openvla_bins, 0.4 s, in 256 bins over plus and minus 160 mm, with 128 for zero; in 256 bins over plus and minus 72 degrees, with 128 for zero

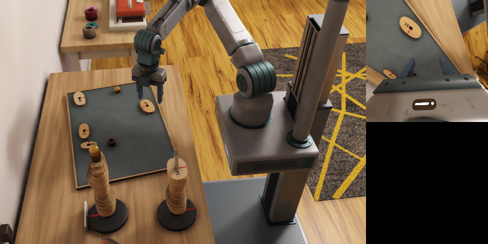R -117 -88 1399, -2 74 67, 94 24 -24, 64. Base. Camera 1014, 1 -74 -67

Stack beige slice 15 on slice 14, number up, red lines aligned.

114 117 195 129 82 87 148 128 128 128
